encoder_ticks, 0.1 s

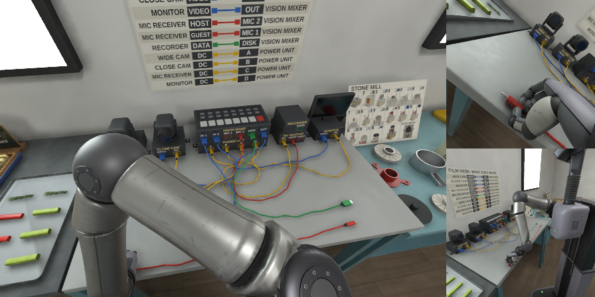R joints 115 -10 33 117 62 60 0, 411 3 -1, 14 15 -98, 75 -66 0, 0, tips 15 30 90, 16 47 92, 5 37 55, -8 34 50. Torso joints 826. Base. Head -49 45. Camera 104 -62 641, 46 -53 -71, -75 -66 0
3359,1937,2420,3381,2756,2727,2046,0,15,30,90,16,47,92,5,37,55,-8,34,50,826,0,0,2048,1491,2560

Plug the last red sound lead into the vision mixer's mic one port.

3387,1955,2430,3402,2780,2730,2040,0,18,50,76,20,26,74,5,37,55,-8,34,48,826,0,0,2048,1491,2560
